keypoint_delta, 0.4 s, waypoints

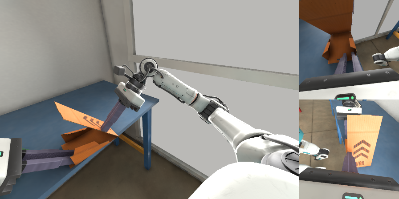R -159 286 279, -59 72 -37, -53 0 85, 0. L -264 348 207, 51 69 51, 71 0 -71, 20. Base. Camera 1187, 0 52 85, 100 0 0

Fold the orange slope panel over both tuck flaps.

R454525535544532510539531507 L501511500497503497497504497 B500500500
